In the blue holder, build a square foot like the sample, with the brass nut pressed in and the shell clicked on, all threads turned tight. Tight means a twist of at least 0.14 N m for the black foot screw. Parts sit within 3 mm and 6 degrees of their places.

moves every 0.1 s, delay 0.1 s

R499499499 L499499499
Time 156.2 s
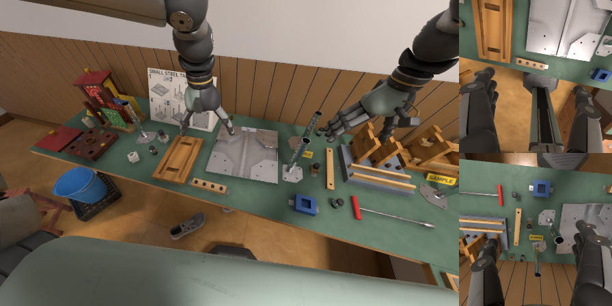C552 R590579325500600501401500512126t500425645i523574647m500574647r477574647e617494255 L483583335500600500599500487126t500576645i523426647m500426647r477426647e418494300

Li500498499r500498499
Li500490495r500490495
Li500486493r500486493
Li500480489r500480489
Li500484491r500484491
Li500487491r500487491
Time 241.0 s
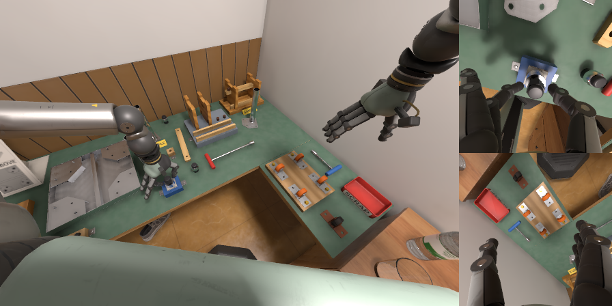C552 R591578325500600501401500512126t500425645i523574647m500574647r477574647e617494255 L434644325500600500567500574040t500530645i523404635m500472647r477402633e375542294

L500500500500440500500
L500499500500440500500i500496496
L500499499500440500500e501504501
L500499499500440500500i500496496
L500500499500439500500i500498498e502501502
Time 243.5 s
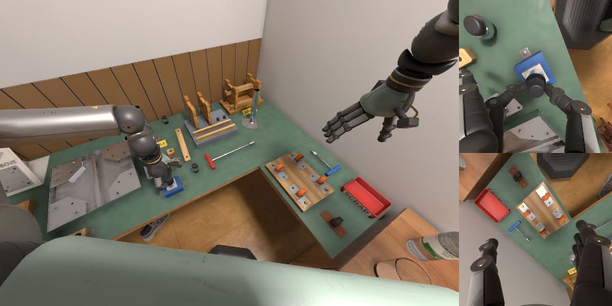C552 R591579325500600501401500512126t500425645i523574647m500574647r477574647e617494255 L434644325500600500489500401025t500523645i523400631m500480647r477398629e374548294

L500499499501504500500t500494498i500499499m500510496r500501501
L500500499501522500500t500489495i500502502m500518492r500503503e501496501
L500500499500540500500t500484494i500505504m500524489r500505504
L500499499500552500500t500485494i500507506m500522490r500506505
L500499499500558500500i500507506m500523490r500506505
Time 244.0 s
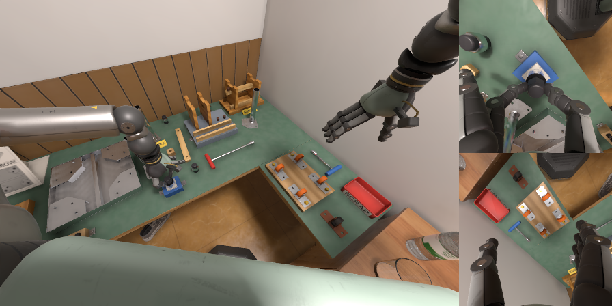C552 R591579325500600501401500512126t500425645i523574647m500574647r477574647e617494255 L434644325500600500459500409021t500521645i523402633m500482646r477400631e374547294

L500499499500559500500i500507505r500506505e502496502
L500499499500559500500r500507505
L500499499500560500500r500507504
L499499499500560500500r500507504e501496501
L499499499500559500500r500507504
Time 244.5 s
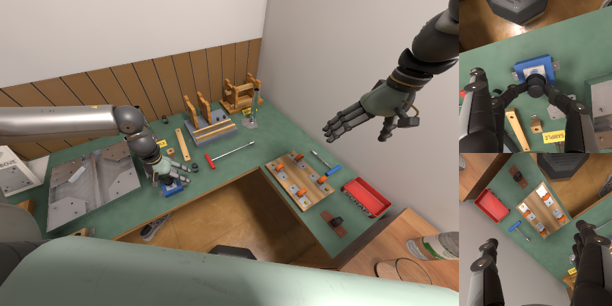C552 R590579325500600501401500512126t500425645i523574647m500574647r477574647e617494255 L435644325500600500400500496021t500521645i523413641m500482646r477410638e374546294

L500499500500560501500r500507504
L500499500500561501500e503497504
L500499499501560500500r500506503
L500499499501561500500r500505503e501495501
L499499500500560500500
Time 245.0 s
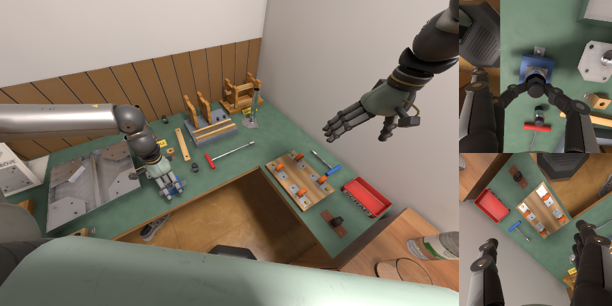C552 R590578325500600501401500512126t500425645i523574647m500574647r477574647e617494255 L434644324500600500453500588021t500521644i523414642m500482646r477418643e375544294

L499499500500559500500
L500500499500560500500e502496502
L500500499501560500500
L500499499501561500500
L500499499500561500500e502495502
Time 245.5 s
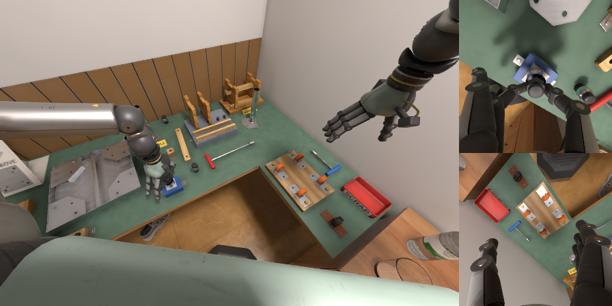C552 R590578325500600501401500512126t500425645i523574647m500574647r477574647e617494255 L434644325500600500558500581021t500521644i523414642m500482646r477422645e375542295

L500499499500560500500
L500499500500559500500
L500500499500561500500e502496502
L500499499500560500500
L500499499500556500500
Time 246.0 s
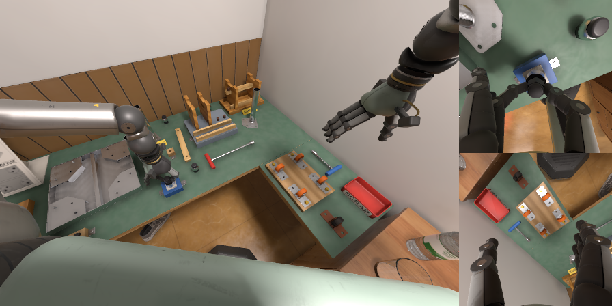C552 R591578325500600501401500512126t500425645i523574647m500574647r477574647e617494255 L434644324500600500598500482021t500521644i523414642m500482646r477422645e376540295

L499499499500535500500
L499499499500512500500
hold
hold
Lt500489496i500498499m500517493
